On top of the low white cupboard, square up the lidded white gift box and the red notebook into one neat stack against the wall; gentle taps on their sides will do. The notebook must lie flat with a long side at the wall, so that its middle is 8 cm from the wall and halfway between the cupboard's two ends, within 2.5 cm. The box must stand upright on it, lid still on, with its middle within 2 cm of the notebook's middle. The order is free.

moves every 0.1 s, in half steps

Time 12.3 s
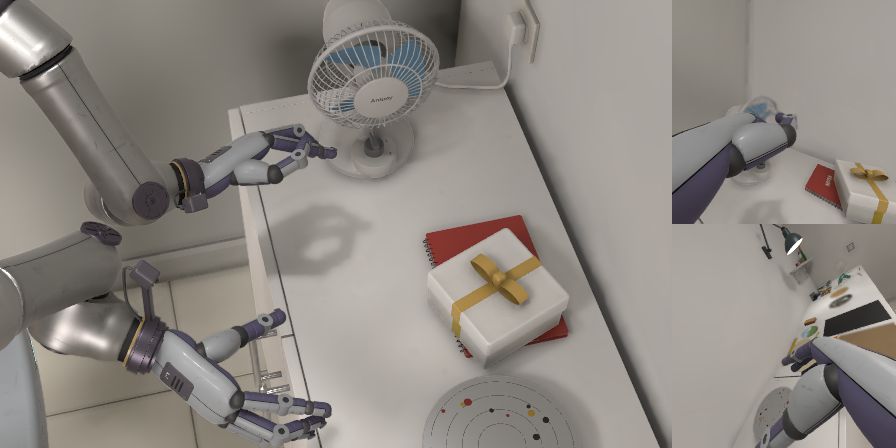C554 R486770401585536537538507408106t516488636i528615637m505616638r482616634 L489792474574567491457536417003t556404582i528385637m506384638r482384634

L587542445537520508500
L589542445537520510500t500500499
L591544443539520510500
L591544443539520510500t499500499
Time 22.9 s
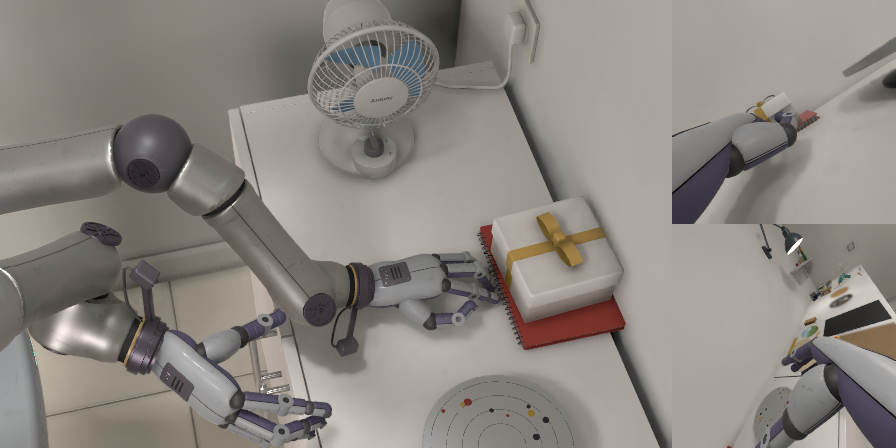C554 R486770401585536538538507408106t516488636i528615637m506616638r482616634 L538843461557582507420557479001t557405581i528387638m506388638r483386634

L465476491t506551545i499509501m500510500r501507500
L450454486t473586554i500500499m500497500r500500499
L438436483t456580538i501489499m500487500r499492500
L434424482t455559514r499492500
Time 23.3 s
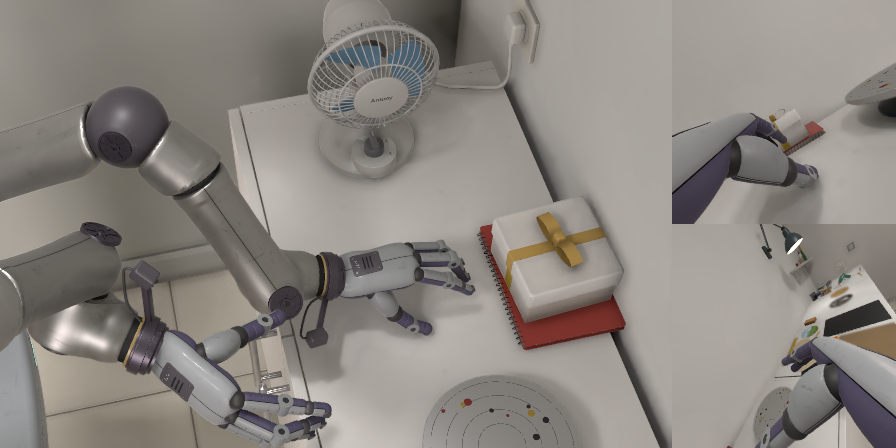C554 R486770401585536538538507408106t516488636i528615637m505616638r482616634 L527831458558581506421558479072t539476639i528388638m506388638r483387634

L430436483t464547498
L434430484t478541489m500498500
L440426485t492515495i500499500
L451440488t502501500
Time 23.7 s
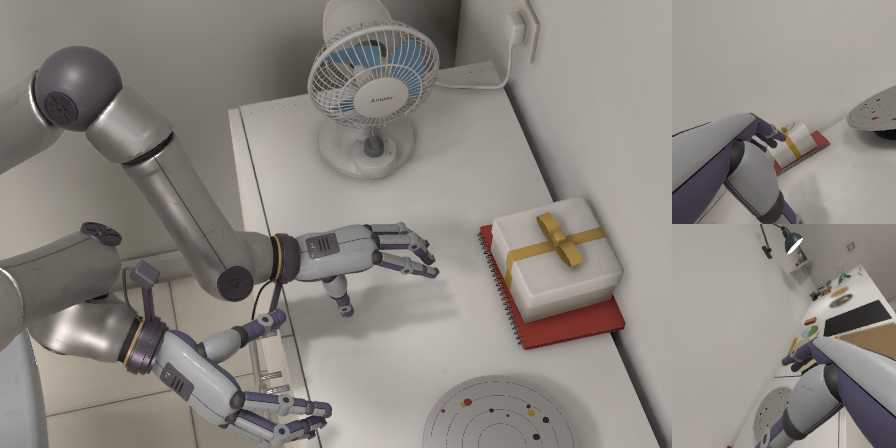C554 R486770401585536538538507408106t516488636i528615637m506616638r482616634 L513816455557582506421557479106t512520632i528385637m506385638r482384634

L465456491t505493503
L482478496t504494503
hold
hold
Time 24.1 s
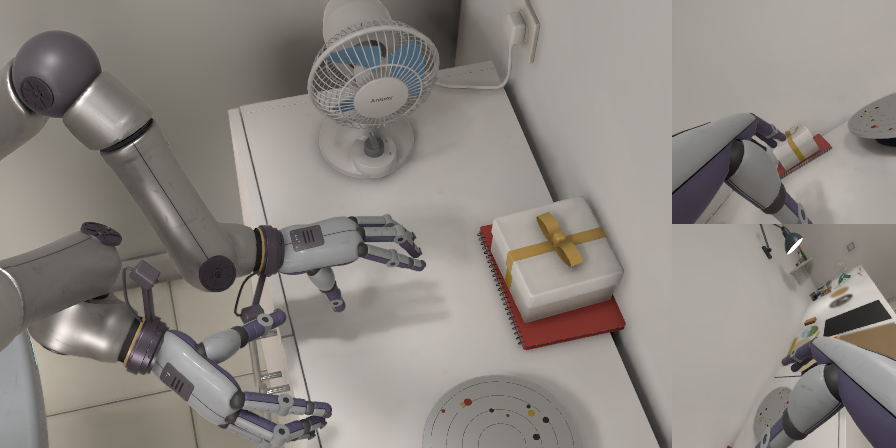C554 R486770401585536538538507408106t516488636i528615637m506616638r482616634 L510811454557582507420557479106t517513635i528385637m505385638r482384634

hold
L500500500
hold
hold
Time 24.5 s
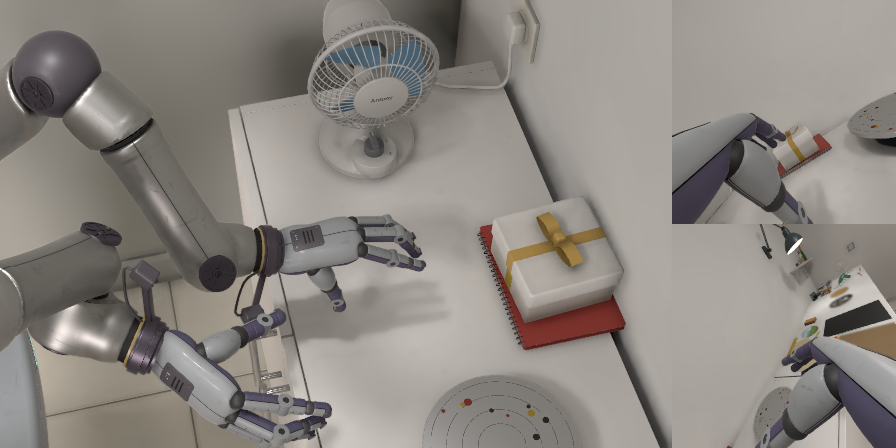C554 R486770401585536538538507408106t516488636i528615637m505616638r482616634 L510811454557582507420557479106t517513635i528385637m506385638r482384634

hold
hold
hold
hold
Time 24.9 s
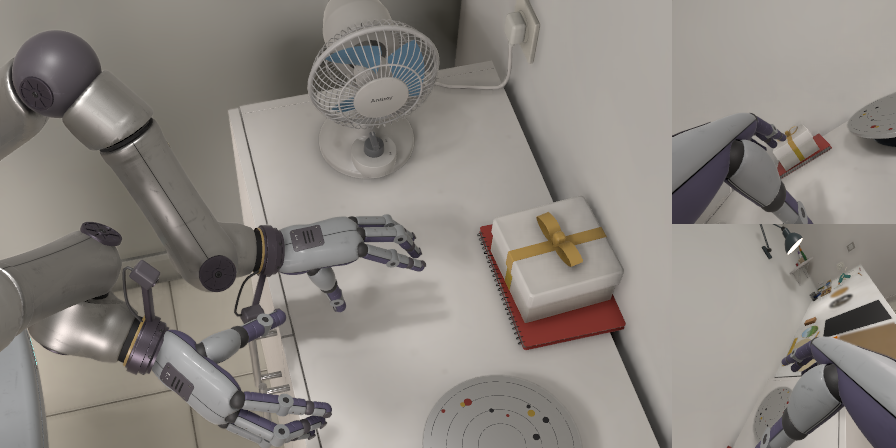C554 R486770401585536538538507408106t516488636i528615637m505616638r482616634 L510811454557582507420557479106t517513635i528385637m505385638r482384634

done
